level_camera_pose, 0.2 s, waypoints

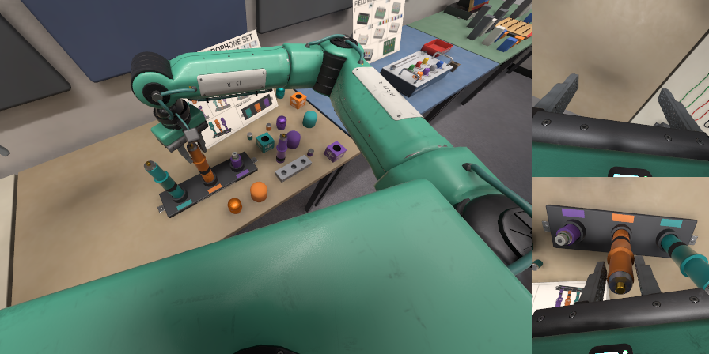R -196 396 309, 1 100 0, -66 1 -75, 39. L -554 272 171, 0 100 -1, -58 -1 -82, 110. Base. Camera 569, 0 86 50, 100 0 0
R451599327501600500434501425039 L362568293500600499442499418110 B500500500

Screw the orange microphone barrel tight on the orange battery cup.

R451599327501600500434501425019 L362568293500600499441500419110
